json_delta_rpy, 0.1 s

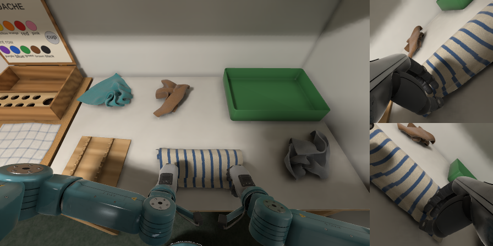R 339 -150 26, 17 0 -99, 99 1 17, 17, tips 15 31 125, 21 63 126, 4 63 125. L 343 40 26, 17 0 -99, -99 -1 -17, 17, tips 15 -31 124, 21 -63 125, 4 -63 125. Base. Head 0 52. Camera 137 0 595, 62 0 -78, 0 -100 0

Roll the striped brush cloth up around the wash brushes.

{}
